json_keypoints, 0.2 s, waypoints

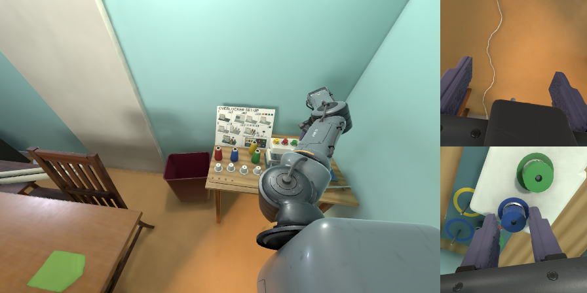R -299 -779 214, 0 0 -100, 55 -84 0, 36. L 463 -7 9, 0 0 -100, 0 -100 0, 94. Base. Head -86 44. Camera 166 -82 803, 5 -72 -69, -100 -7 0
{"right": {"points": [-298.6, -778.3, 333.6, -313.9, -755.2, 213.5, -283.3, -802.2, 213.6]}, "left": {"points": [463.3, -7.0, 129.2, 463.3, -64.0, 9.2, 463.3, 50.0, 9.3]}, "base": [0.0, 0.0, 0.000], "head": [-1.501, 0.765]}

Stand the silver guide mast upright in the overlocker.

{"right": {"points": [-298.6, -778.3, 358.5, -314.5, -755.6, 238.5, -282.7, -801.8, 238.6]}, "left": {"points": [463.2, -7.1, 129.0, 463.2, -64.1, 9.0, 463.2, 49.9, 9.0]}}
